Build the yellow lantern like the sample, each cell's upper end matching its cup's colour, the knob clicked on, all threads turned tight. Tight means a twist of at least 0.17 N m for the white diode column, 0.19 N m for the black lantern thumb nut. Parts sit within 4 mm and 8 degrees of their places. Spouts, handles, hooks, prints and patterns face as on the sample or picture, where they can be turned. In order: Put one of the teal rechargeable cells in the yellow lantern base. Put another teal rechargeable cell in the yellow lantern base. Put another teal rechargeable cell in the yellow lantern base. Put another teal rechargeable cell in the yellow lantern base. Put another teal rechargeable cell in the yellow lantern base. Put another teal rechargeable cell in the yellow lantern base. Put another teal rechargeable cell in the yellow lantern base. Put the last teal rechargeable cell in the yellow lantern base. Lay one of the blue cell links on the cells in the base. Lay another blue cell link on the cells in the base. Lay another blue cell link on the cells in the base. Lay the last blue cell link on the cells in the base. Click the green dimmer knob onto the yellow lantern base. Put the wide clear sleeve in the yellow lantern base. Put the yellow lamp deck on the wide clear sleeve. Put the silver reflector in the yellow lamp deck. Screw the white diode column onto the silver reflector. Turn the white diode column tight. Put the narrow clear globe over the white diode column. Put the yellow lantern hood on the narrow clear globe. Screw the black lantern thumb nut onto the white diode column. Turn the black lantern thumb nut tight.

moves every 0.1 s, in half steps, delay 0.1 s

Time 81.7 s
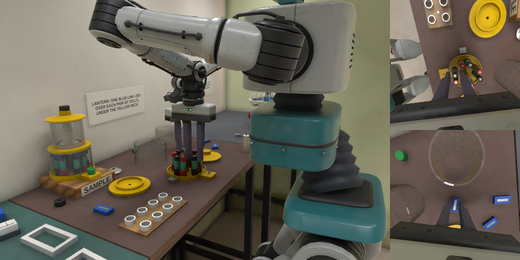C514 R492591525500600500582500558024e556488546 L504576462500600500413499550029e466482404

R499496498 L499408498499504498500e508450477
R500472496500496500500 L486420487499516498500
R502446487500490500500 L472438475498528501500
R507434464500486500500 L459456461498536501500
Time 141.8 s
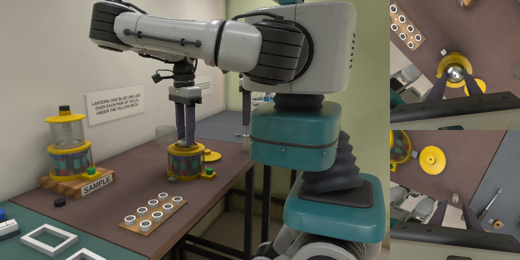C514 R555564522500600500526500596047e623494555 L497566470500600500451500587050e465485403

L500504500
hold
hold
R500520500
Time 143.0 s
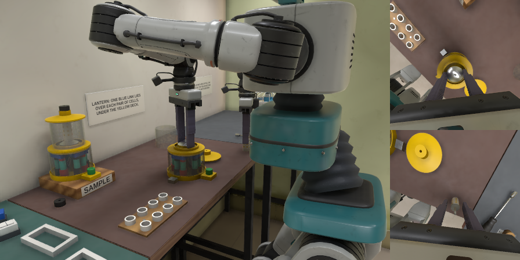C514 R555582522500600500526500596047e620497556 L497567470500600500451500587050e465485403

hold
R500500500500500500473 L500500500500500500510
L500500500500500500509
hold
hold
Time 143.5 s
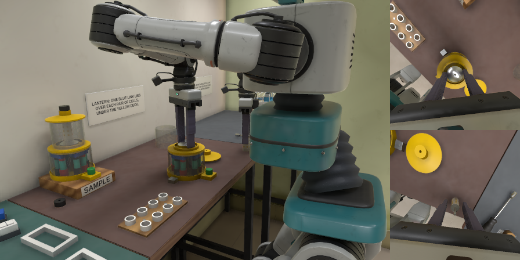C514 R555582522500600500526500596047e620497556 L497567470500600500451500587060e465485403

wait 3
R500500500500500500496
hold
hold
R499470498500496500500 L496474498500498500500
R494440494500490500500 L487448494
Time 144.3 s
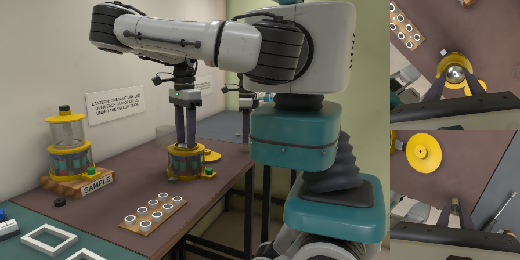C514 R555582522500600500526500596023e620497556 L497567470500600500451500587059e465485403

R480424481500484500500 L461444476500496500500
R465420467500478500500e444458511 L431454461500492500488
R450426453499474498500e415440512 L414470451500492500500
R441438446499474498500e395438505 L406484446500492500500
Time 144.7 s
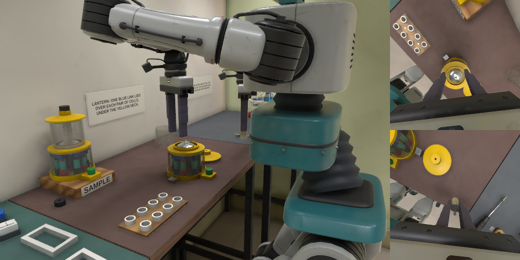C514 R551567518499600500515500599023e615492557 L489556465500600500447500585059e463481394

R434450441500476500500 L405494444497492499500
R429458437500476500500 L406498446498492501500e495504436
R430464434498474501500 L406504446498492501500e499502438
R427470434498474501500 L406506446500492500500
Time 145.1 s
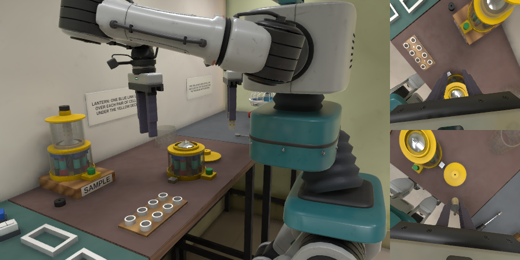C514 R536555505501600501495499600023e590479556 L468554453500600500442500582047e461482378

R427476434498476501500 L406510446500492500500
R426480432498476501500 L405512447499492503500
R424484433499474503500e408480449 L406516446499492503500
R423488431499474503500e412484444 L408520445498492501500
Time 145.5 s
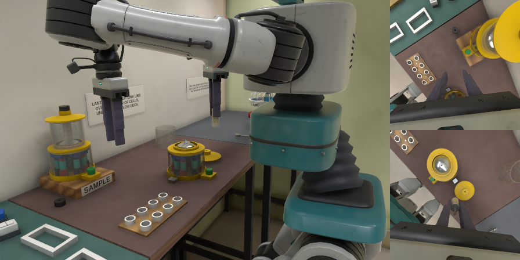C514 R520549490501600500476500597023e567473548 L447556441501600500437500578047e461484367

R423494431499476503500e418494441 L406524446500492500500
R427502434498476501500e424502440 L407528447501490502500
R438512444498478501500 L415534452499492503500
R452518456499482503500 L427544457499494503500
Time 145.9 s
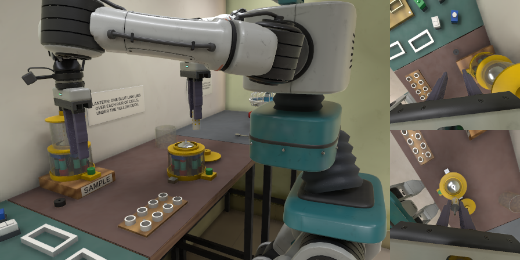C514 R504548475501600500458500591023e548471535 L426561428501600500432500574047e461488362

R474514478 L455558475
R490506494 L482570489499496503500
L497572499
R501500502500500500500 L501568502500500500500
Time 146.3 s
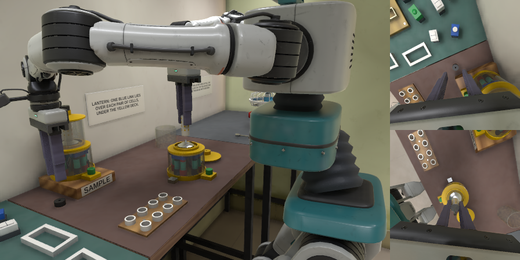C514 R497550469500600500451500587023e541473529 L415574422500600500430500571047e461495363

L501542502
hold
L500498500
hold
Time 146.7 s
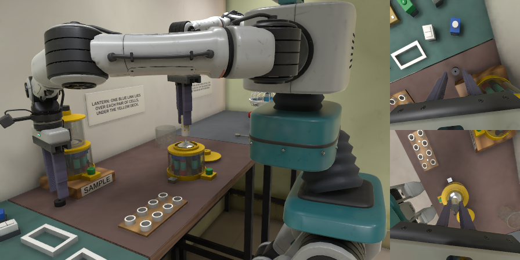C514 R497550469500600500450500587023e541473529 L416583422500600500430500571047e460499364

L498500501
hold
R500502500
R500510500
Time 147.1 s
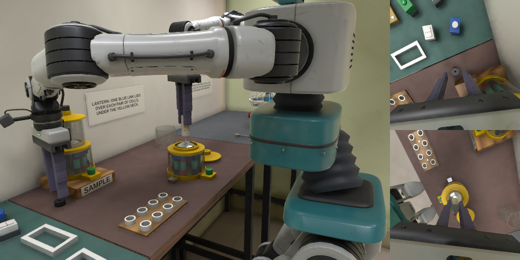C514 R497550469500600500451500587023e541473529 L415583422500600500430500571047e460499364

R500518500
R500518500
R500514500
R500512500
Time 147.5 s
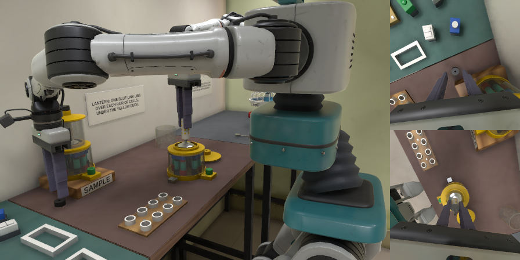C514 R497553469500600500451500587023e541474529 L415583422500600500430500571047e460499364

R500512500
R500508500
hold
hold
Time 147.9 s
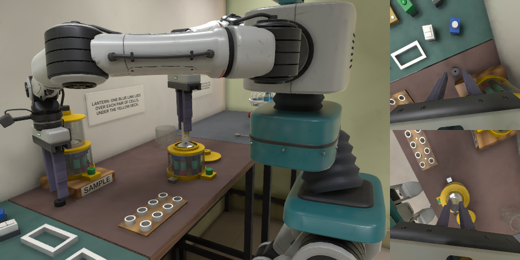C514 R497555469500600500450500587023e540475529 L415583422500600500430500571047e460499364

R500502500500546500500
R500504500500590500500e503482494
R500504500500606500500
R500504500500608500500
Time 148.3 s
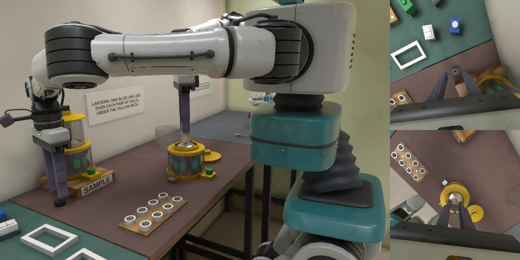C514 R497555469500600500492500600023e541474529 L416583422500600500430500571047e460499364

R500504500500608500500e503476489 L500500500
R502504499500608500500
R502504499500608500500
R501504497500608500500
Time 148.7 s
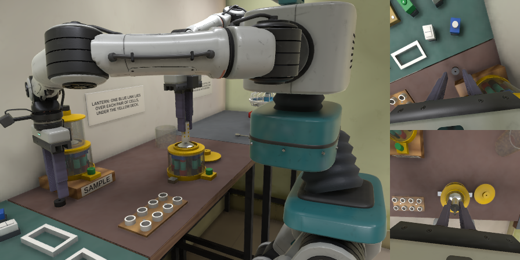C514 R497555469500600500567500574023e542469527 L416583422500600500430500571047e460499364

R499504498500608500500e502472483
R499504498500608500500
R499504498500608500500
R499504498500608500500e505470476
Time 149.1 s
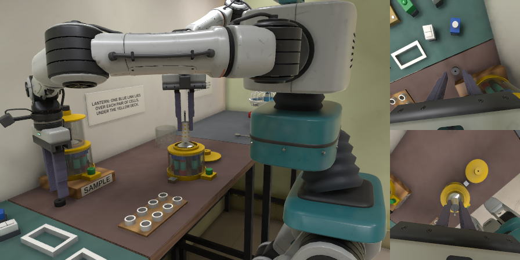C514 R497555469500600500600500501023e543463524 L416583422500600500430500571047e460499364

R499504498500608500500
R499504498500608500500
R499504498500608500500
R497504499500608500500e504468467
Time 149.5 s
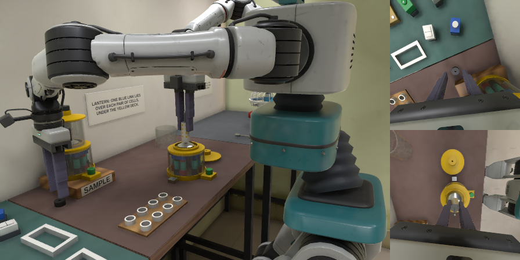C514 R497556469500600500569500428023e544457519 L416583422500600500430500571047e460499364

R497504499500608500500
R497504499500608500500
R497504499500608500500
R497504499500608500500e507468457
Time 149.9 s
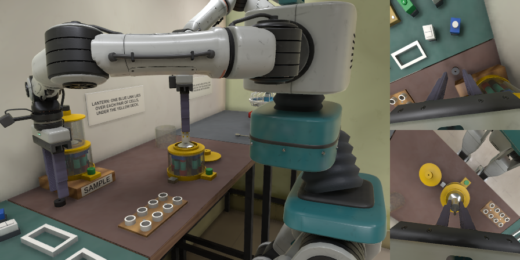C514 R497556469500600500495500400023e545450513 L416583422500600500430500571047e460499364

R497504499500608500500
R496504500500608500500
R496502500500608500500
R496502500500608500500
